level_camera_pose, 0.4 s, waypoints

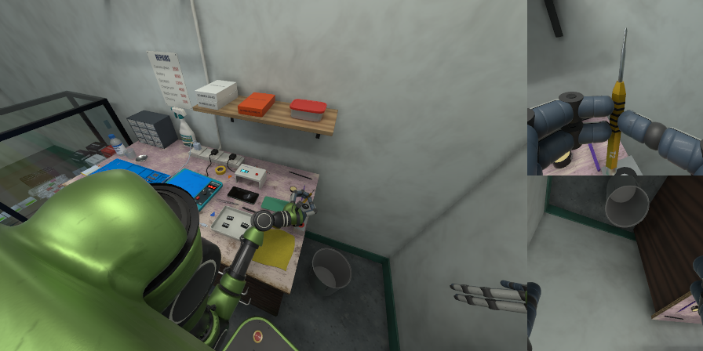R 564 518 131, -10 88 46, -99 -4 -13, 126, tips 0 -75 146, 12 74 147, -12 74 147. L 188 563 479, 64 -2 77, 74 28 -61, 3, tips 0 11 129, 12 -10 130, -12 -10 130. Base. Head 39 43. Camera 1340, 0 68 73, 100 0 0
R641629283490588546401496487126t500500500i500500500m500500500 L547641370564498577574528439003t500500500i500500500m500500500 B500500500 E500500

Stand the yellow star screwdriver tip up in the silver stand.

R641630283 L545645364553500585585502447000t500498500i500502499m500502499 E496502
